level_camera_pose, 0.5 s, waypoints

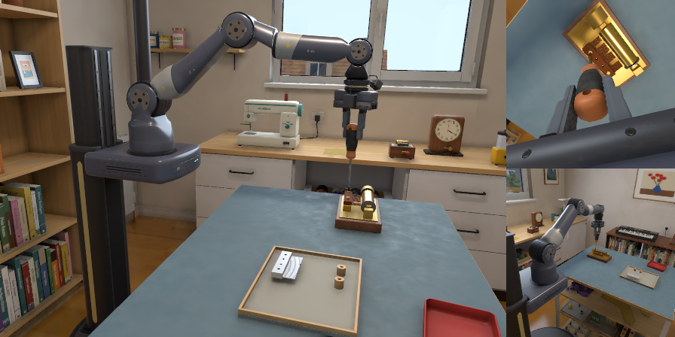R 287 182 1093, 1 100 1, 77 0 -64, 31. Base. Camera 422, 0 26 97, 100 -2 0
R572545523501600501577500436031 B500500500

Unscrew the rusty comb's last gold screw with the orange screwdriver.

R572546523501600500593499537021
